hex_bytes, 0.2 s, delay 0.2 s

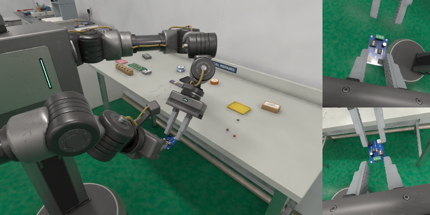R -17 384 432, 43 64 64, 79 8 -61, 28. L 27 405 491, -43 77 -47, -79 -8 60, 29. Camera 538, -1 54 84, 100 2 0

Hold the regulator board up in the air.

7E37FB85E800800800BE9800800800800800800FFF
